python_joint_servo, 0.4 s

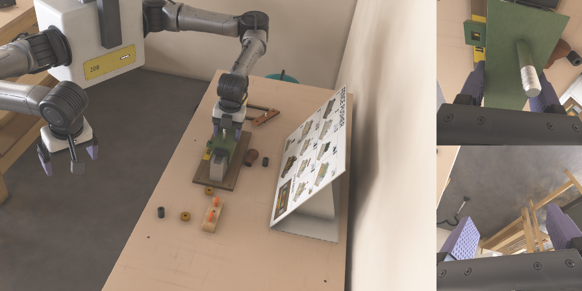R joints 121 55 -111 82 -67 107 -144, 520 -413 289, -21 4 -98, -18 -98 0, 94. L joints 94 30 -99 96 93 -82 6, 540 113 102, 0 0 -100, 87 50 0, 58. Torso joints 317. Base. Camera 1282 -770 989, -51 58 -63, 72 70 6
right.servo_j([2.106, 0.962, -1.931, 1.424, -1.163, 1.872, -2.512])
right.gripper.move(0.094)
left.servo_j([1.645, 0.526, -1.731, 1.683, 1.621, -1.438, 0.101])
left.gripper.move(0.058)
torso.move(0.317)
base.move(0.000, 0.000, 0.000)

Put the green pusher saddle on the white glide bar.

left.servo_j([1.639, 0.526, -1.732, 1.685, 1.614, -1.436, 0.101])
left.gripper.move(0.048)
